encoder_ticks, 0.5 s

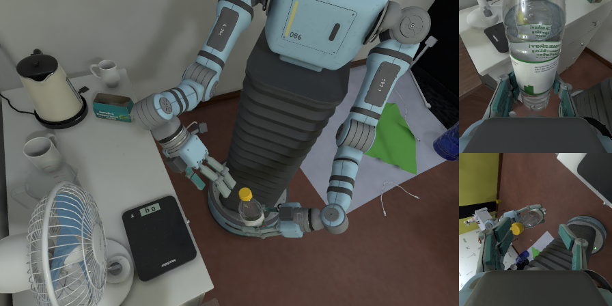R joints 48 7 71 49 -109 26, 517 -110 1102, 8 65 -76, -14 -74 -65, 87. L joints 38 -1 41 57 -76 -96, 497 15 939, 12 -82 -56, -99 -13 -2, 53. Torso joints 490. Camera 815 -41 1684, -57 -9 -82, -32 94 12
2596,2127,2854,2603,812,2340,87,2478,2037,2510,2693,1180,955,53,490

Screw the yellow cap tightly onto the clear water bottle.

2427,2245,3038,2835,892,1936,98,2427,2022,2615,2808,1027,943,46,490
